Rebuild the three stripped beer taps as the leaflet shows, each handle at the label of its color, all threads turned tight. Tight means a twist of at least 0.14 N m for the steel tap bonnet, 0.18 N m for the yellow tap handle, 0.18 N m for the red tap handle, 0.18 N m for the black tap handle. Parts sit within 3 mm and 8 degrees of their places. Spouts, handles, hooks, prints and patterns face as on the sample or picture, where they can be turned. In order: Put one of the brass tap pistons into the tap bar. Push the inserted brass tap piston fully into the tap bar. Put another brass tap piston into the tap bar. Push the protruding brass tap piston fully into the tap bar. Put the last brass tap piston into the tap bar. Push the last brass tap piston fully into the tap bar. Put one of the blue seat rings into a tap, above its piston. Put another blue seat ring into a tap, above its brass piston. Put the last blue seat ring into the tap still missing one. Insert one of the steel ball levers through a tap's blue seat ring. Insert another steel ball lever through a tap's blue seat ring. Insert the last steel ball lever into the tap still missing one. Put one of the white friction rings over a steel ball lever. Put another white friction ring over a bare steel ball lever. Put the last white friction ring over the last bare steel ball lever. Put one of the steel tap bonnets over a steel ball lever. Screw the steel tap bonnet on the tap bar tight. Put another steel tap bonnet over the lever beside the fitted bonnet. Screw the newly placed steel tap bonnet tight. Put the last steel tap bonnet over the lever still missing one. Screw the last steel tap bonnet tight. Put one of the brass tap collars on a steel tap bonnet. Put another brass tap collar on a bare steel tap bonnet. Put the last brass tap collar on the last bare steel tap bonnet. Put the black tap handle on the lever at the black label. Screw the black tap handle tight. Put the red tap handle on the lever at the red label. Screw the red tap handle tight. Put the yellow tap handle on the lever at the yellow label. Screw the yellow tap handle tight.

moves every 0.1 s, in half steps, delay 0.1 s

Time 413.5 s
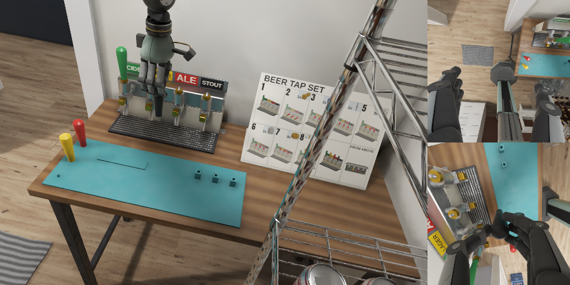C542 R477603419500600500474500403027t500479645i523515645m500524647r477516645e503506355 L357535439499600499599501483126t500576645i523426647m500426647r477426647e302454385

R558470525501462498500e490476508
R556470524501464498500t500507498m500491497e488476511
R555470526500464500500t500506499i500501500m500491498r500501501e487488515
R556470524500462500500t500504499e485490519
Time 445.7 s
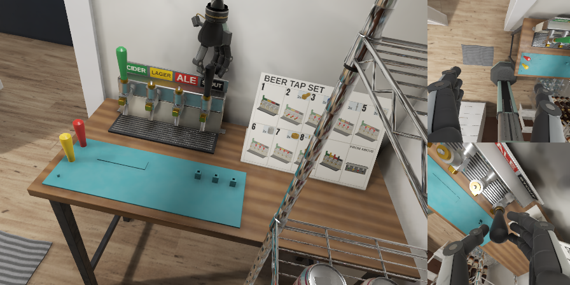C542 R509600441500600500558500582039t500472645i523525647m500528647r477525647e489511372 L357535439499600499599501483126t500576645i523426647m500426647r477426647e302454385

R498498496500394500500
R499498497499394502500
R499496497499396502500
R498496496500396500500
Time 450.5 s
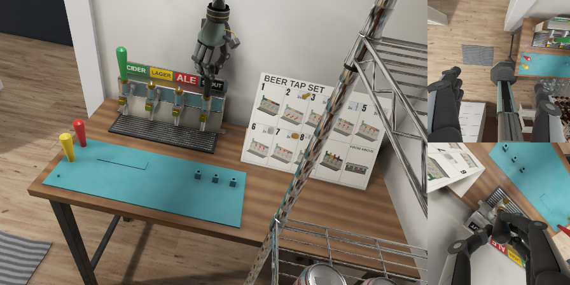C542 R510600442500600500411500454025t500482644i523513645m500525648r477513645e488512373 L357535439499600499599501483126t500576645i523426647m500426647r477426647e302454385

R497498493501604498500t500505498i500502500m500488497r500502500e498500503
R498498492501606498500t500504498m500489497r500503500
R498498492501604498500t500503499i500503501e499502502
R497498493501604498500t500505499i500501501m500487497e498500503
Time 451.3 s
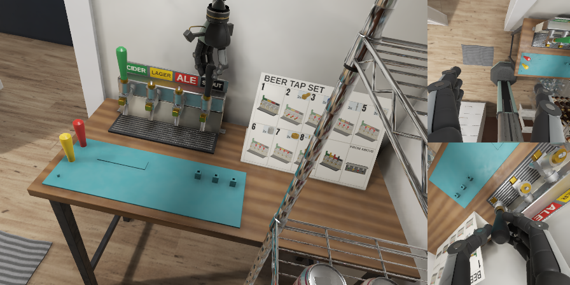C542 R510600441500600500453500588025t500481645i523514645m500523647r477514645e490512372 L357536439499600499599501483126t500576645i523426647m500426647r477426647e302454385

R495498494501604498500t500508498m500488497e495504504
R493498495500606500500e492502509
R493498495500606500500t500507498i500501500m500488497e492504509
R493498495499604497500t500506498m500489497r500501500e492502509
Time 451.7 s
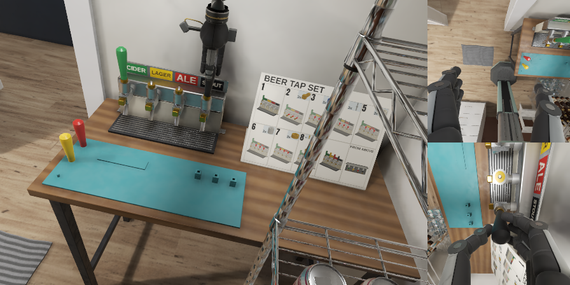C542 R509600441500600500529500596025t500481645i523514645m500524648r477514645e490511371 L357535439499600499599501483126t500576645i523426647m500426647r477426647e302454385

R495498497499604497500t500505498e490508510
R494498498500604500500t500504499i500501501m500490498
R493498500502604501500i500501501r500501501
R494498498501596498500t500505499m500488497
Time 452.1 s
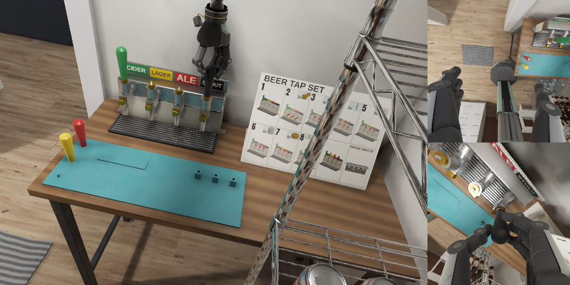C542 R508600441499600500588501547026t500480645i523515646m500523648r477515645e490514372 L357535439499600499599501483126t500576645i523426647m500426647r477426647e302454385

R495498497500560500500m500489497
R496498495500520500500m500490497
Rt500504499i500501500m500491498r500501500
Rt500503499
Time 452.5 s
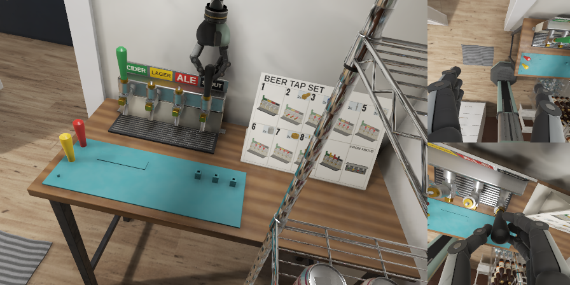C542 R508600441499600500598501522025t500480645i523516646m500523648r477516646e490515372 L357535439499600499599501483126t500576645i523426647m500426647r477426647e302454385

Rt500502499m500494498
Rt500501500m500498500
R498498496500498500500t500501500m500501500
R498498496500496500500t500499500
R498498496500490500500i500501500m500501500r500501500
R498498496500476500500t500498500i500502500r500502500
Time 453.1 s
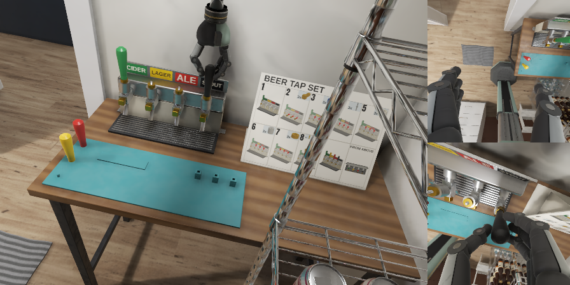C542 R508601441499600500597501525028t500479646i523516646m500525648r477516646e490515372 L357535439499600499599501483126t500576645i523426647m500426647r477426647e302454385

R499498497500456500500t500497500i500504500m500503500r500504500
R499498497500430500500t500493499i500507500m500505499r500508500e490490510
R498498496500408500500t500493500i500509501m500505499r500509501
R499496494500398500500m500502499
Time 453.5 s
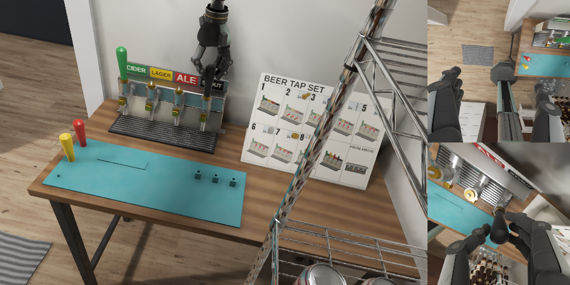C542 R509601442500600500584501554034t500476645i523520646m500527648r477520646e489514372 L357535439499600499599501483126t500576645i523426647m500426647r477426647e302454385

R499496494500394500500m500499499r500504500
R499498494500396500500t500499500e488480507
R498498496499396502500
R499496497499394502500m500499500
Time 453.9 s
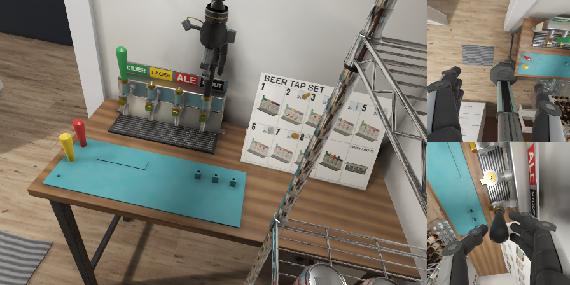C542 R509601441500600500522500598040t500471645i523527647m500528646r477527647e489509372 L357535439499600499599501483126t500576645i523426647m500426647r477426647e302454385

R499496497500394500500
R497498498500394500500e493502507
R498498496500396500500
R499498497499398502500e492506509
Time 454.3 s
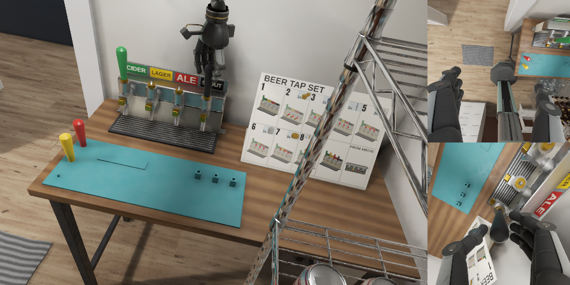C542 R509600441501600500445501583039t500471645i523527647m500528646r477527646e488507372 L357535439499600499599501483126t500576645i523426647m500426647r477426647e302454385

R498498499499394502500e490512510
R496498499500394500500e492512509
R497498498500394500500
R495498497499396502500e492506509
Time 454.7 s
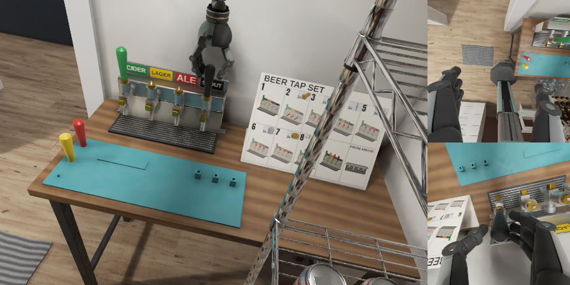C542 R510601442501600500402501520039t500471645i523527647m500528646r477527646e488507372 L357535439499600499599501483126t500576645i523426647m500426647r477426647e302454385

R496496499500396500500e492508509
R497498498500394500500e492510509
R495498497500394500500
R495498497499396502500e492506509
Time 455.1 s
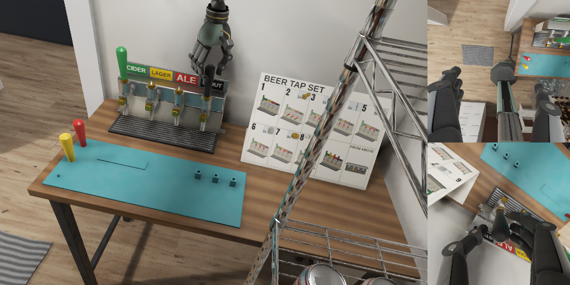C542 R509601442500600500417501444039t500471645i523527647m500528646r477527646e488507372 L357535439499600499599501483126t500576645i523426647m500426647r477426647e302454385

R497496498499396502500e490510510
R495498497500396500500
R495498497500394500500e493504507
R495496497500394500500
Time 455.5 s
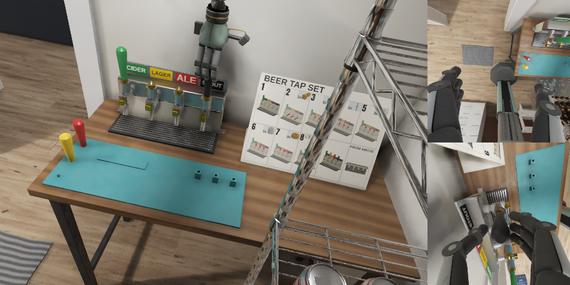C542 R509601442500600500491500400039t500471645i523527647m500528646r477527646e488507372 L357535439499600499599501483126t500576645i523426647m500426647r477426647e302454385

R496498495500396500500e493508507
R496496495499396502500
R496498495499394502500e492508509
R495496497502394501500
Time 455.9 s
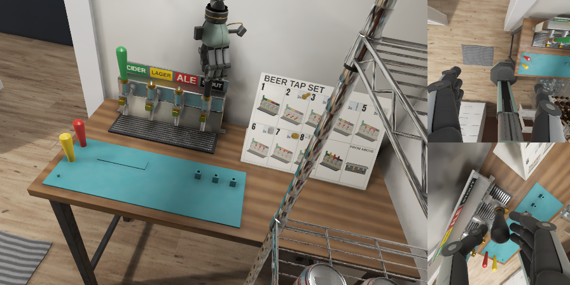C542 R509601442500600500556500417039t500471645i523527647m500528646r477527646e488507372 L357535439499600499599501483126t500576645i523426647m500426647r477426647e302454385

R497498493500404500500e494502505
R498496496500440500500
hold
R498498496500496500500
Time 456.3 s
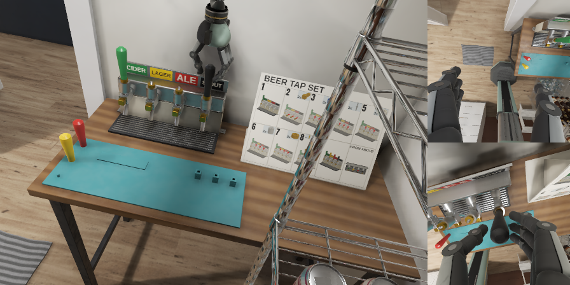C542 R509601442500600500596500470039t500471645i523527647m500528646r477527646e488506372 L357535439499600499599501483126t500576645i523426647m500426647r477426647e302454385

hold
hold
R495496497t500503499i500498500m500499500r500499500
R495496497500502500500t500506499i500495500m500495500r500495500
Ri500495500m500492500r500492500
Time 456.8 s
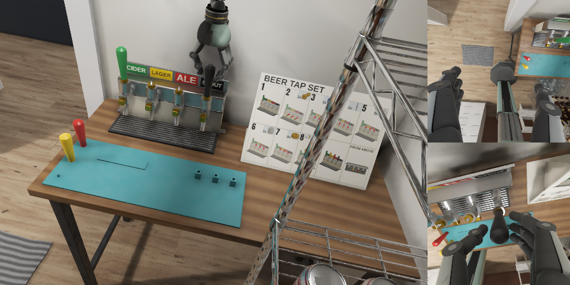C542 R509601442500600500596500471037t500472645i523526647m500527646r477527646e488506372 L357535439499600499599501483126t500576645i523426647m500426647r477426647e302454385

R495498497500504500500t500505500i500495500m500495500r500496500
R495498497500508500500t500505500i500495500m500495500r500495500
R497498498500516500500i500495500m500501500r500496500
R496498499500532500500t500503499i500499499m500498499r500499500
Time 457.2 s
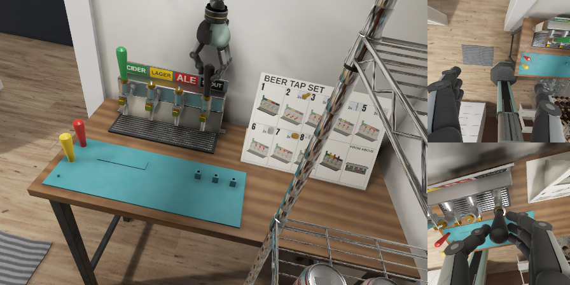C542 R508601442499600500595500467028t500477645i523521647m500522647r477521646e488506372 L357535439499600499599501483126t500576645i523426647m500426647r477426647e302454385

R496498499501550498500t500508497i500497498m500494498r500497499
R496498499501574498500t500513495i500494498m500489497r500495498
R498498499500594500500t500514495i500494498m500488497r500494498
R498498499500602500500t500513495i500494498m500486496r500494498
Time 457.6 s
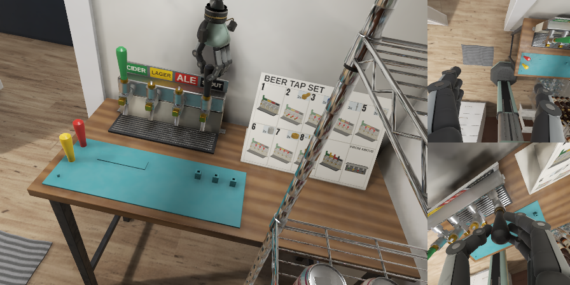C542 R508601442500600500576500435025t500480644i523516645m500524647r477517646e488508372 L357535439499600499599501483126t500576645i523426647m500426647r477426647e302454385

R498498499501602498500i500496499m500484496
R499498497501604498500t500507498i500500501m500486497r500500501
R499496497501604498500t500505499i500502502r500501501e492508509
R499498497501604498500t500506498i500502501e487498508
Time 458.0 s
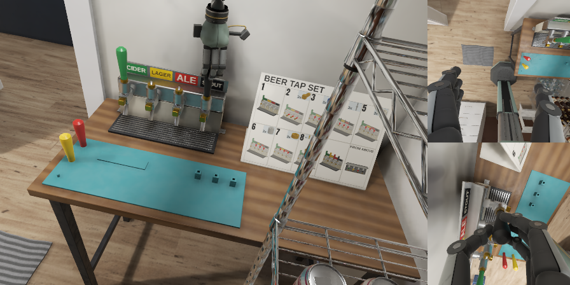C542 R509601443500600500499500400025t500482644i523512644m500524647r477513645e488512373 L357535439499600499599501483126t500576645i523426647m500426647r477426647e302454385

R499498497501604498500t500504498i500502500m500488497r500502500
R498498496500604500500t500502500i500503501m500491498r500503501e493508510
R501498496500604500500t500503499m500490497
R501498496501604498500t500505498i500501500m500489497r500501500e494502505
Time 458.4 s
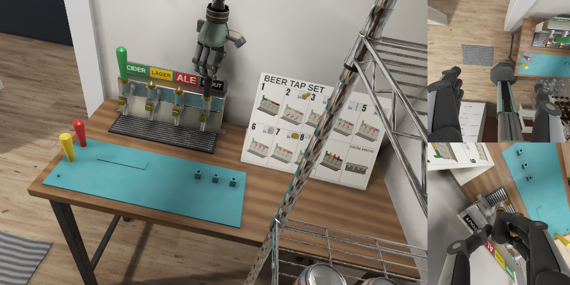C542 R510601442500600500429500429026t500480644i523515646m500524647r477515645e488513373 L357535439499600499599501483126t500576645i523426647m500426647r477426647e302454385

R499500494501606498500t500507497i500499499r500499499
R499498494501604498500t500508497i500498499m500488497r500498499e498498503
R499498494501602498500t500510496i500497499m500487496r500497499
R499498494501604498500t500512496i500496499m500485496r500496499e498502503
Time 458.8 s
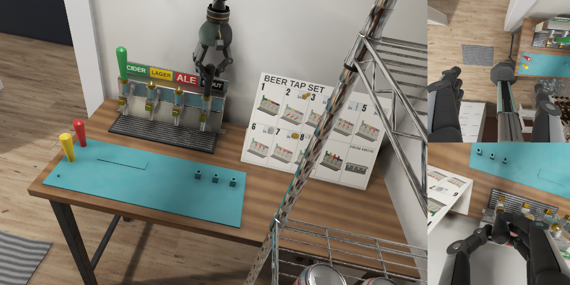C542 R510601442500600500400500491025t500481644i523514645m500524647r477515645e488512373 L357535439499600499599501483126t500576645i523426647m500426647r477426647e302454385

R497498493501604498500e496500502
R497498493501604498500e496498502
R497498493501604498500
R497498493501606498500t500509497m500487497e495502504
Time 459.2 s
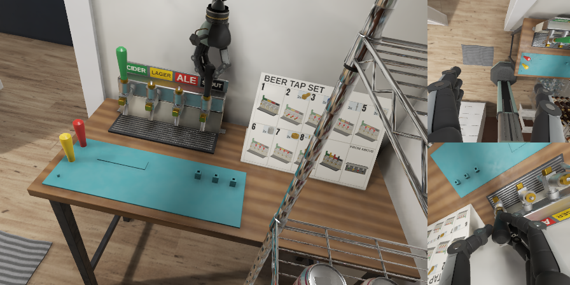C542 R510601441500600500422500563024t500482644i523511644m500524647r477512644e490512372 L357535439499600499599501483126t500576645i523426647m500426647r477426647e302454385

R498498496500604500500i500501500m500488497e492498509 Le506502502
R498500496501606498500t500508498r500500501
R496498495499604497500t500506498i500502501r500502501e493504507
R496500495500606500500m500489497
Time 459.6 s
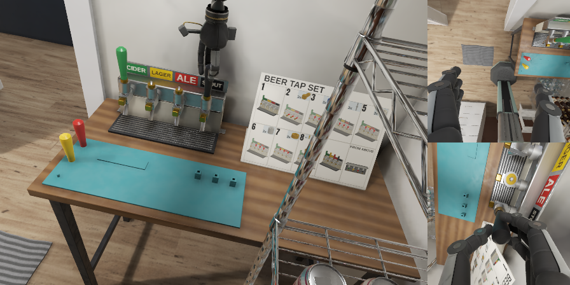C542 R509601441500600500500500600025t500481644i523511644m500524647r477512645e490512371 L356535439499600499599501483126t500576645i523426647m500426647r477426647e302454385

R497500498500606500500t500505498i500502501e488504511
R497500498501606498500t500503500i500502501m500490498r500502501e490498508
R494498498499604497500t500504499m500489497
R495496497500606500500i500501500m500488497r500501500
